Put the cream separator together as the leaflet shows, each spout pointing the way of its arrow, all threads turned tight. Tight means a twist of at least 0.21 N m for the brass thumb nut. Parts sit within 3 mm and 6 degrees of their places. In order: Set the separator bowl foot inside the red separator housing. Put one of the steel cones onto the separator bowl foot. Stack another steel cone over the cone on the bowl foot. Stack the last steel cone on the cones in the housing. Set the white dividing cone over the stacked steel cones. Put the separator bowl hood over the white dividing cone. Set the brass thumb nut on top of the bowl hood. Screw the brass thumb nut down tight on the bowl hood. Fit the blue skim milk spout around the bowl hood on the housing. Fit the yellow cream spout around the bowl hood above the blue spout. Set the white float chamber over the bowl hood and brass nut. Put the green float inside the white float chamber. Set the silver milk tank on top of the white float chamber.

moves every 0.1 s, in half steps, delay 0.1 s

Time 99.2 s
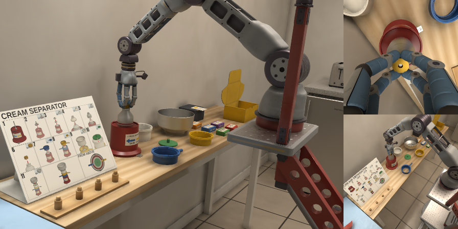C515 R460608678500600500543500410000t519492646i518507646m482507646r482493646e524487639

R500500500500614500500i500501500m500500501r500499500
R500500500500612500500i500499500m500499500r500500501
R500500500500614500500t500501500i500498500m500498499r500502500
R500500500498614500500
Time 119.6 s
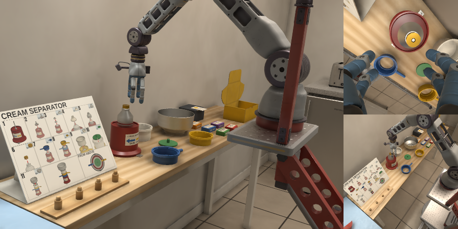C515 R470599673500600500476500597089t519447647i518553647m482553647r482447647e532475635

R523504490500456500500t500489500i500512500m500511500r500489500
R523510490500456500500t500491500i500511499m500511499r500489499
R523512492500456500500t500492500i500510499m500511499r500490499
R523516492500454500500t500495501r500493500
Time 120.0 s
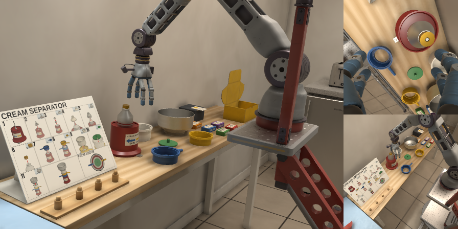C515 R475600671500600500446500584119t519433647i518567647m482567647r482433647e535473634

R525520492500454500500t499496500i500504500
R525526494500456500500
R525530492500456500500
R525534492500454500500
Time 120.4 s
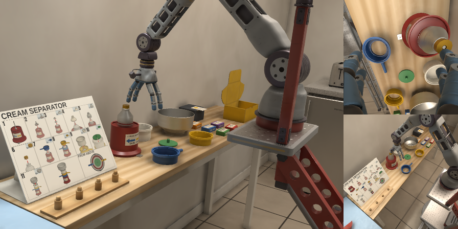C515 R480604669500600500421500561126t518427647i518574646m482574646r482426647e535472634

R525534492500454500500
R525538492500456500500
R525538492500456500500
R525538492500456500500
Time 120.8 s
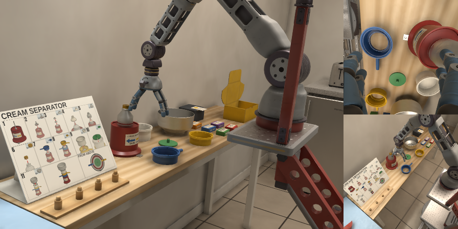C515 R485611667500600500405500532126t518426647i518574646m482574646r482426647e535474636

R525536492502454500500
R525536492502454500500
R525538492500456498500
R523538492500456500500
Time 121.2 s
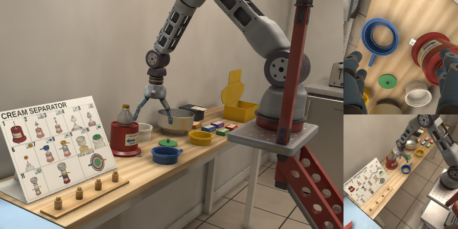C515 R491619666500600500400500499126t518426647i518574646m482574646r482426647e533476638

R523538490500456500500
R525538490500456500500
R525538492500454500500
R525536492500454500500
